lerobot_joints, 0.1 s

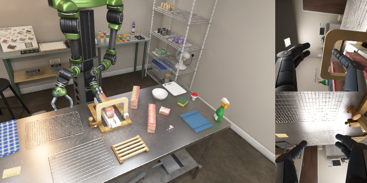R joints 44 -15 130 -25 -72 -104, 363 -515 210, 51 -18 -84, 33 94 0, 76, tips 0 -47 146, 12 46 147, -12 46 147. L joints -68 10 88 -39 -65 55, 454 -269 230, 94 -34 0, -1 0 -100, 59, tips 0 39 146, 12 -37 147, -12 -37 147. Torso joints 816. Base. Camera 1330 -949 1078, -50 64 -58, 75 66 8
{"right_j1.pos": 44.4, "right_j2.pos": -14.8, "right_j3.pos": 130.2, "right_j4.pos": -25.3, "right_j5.pos": -71.9, "right_j6.pos": -104.4, "right_grip.pos": 60, "right_thumb_x.pos": 0.0, "right_thumb_y.pos": -47.1, "right_thumb_z.pos": 145.8, "right_index_x.pos": 11.5, "right_index_y.pos": 46.2, "right_index_z.pos": 146.9, "right_middle_x.pos": -11.5, "right_middle_y.pos": 46.1, "right_middle_z.pos": 146.9, "left_j1.pos": -68.4, "left_j2.pos": 9.6, "left_j3.pos": 88.1, "left_j4.pos": -38.9, "left_j5.pos": -65.3, "left_j6.pos": 54.9, "left_grip.pos": 47, "left_thumb_x.pos": 0.0, "left_thumb_y.pos": 38.7, "left_thumb_z.pos": 145.7, "left_index_x.pos": 11.5, "left_index_y.pos": -37.2, "left_index_z.pos": 146.6, "left_middle_x.pos": -11.5, "left_middle_y.pos": -37.4, "left_middle_z.pos": 146.8, "t1.pos": 815.7, "forward.pos": 0.0, "left.pos": 0.0, "turn_left.pos": 0.0}

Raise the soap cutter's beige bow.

{"right_j1.pos": 44.4, "right_j2.pos": -14.8, "right_j3.pos": 130.1, "right_j4.pos": -25.2, "right_j5.pos": -71.9, "right_j6.pos": -104.5, "right_grip.pos": 61, "right_thumb_x.pos": 0.0, "right_thumb_y.pos": -47.4, "right_thumb_z.pos": 145.8, "right_index_x.pos": 11.5, "right_index_y.pos": 46.5, "right_index_z.pos": 146.9, "right_middle_x.pos": -11.5, "right_middle_y.pos": 46.5, "right_middle_z.pos": 146.9, "left_j1.pos": -66.4, "left_j2.pos": 11.3, "left_j3.pos": 81.7, "left_j4.pos": -40.1, "left_j5.pos": -60.8, "left_j6.pos": 56.9, "left_grip.pos": 43, "left_thumb_x.pos": 0.0, "left_thumb_y.pos": 37.7, "left_thumb_z.pos": 145.8, "left_index_x.pos": 11.5, "left_index_y.pos": -36.2, "left_index_z.pos": 146.7, "left_middle_x.pos": -11.5, "left_middle_y.pos": -36.4, "left_middle_z.pos": 146.8, "t1.pos": 815.6, "forward.pos": 0.1, "left.pos": -0.1, "turn_left.pos": 0.0}
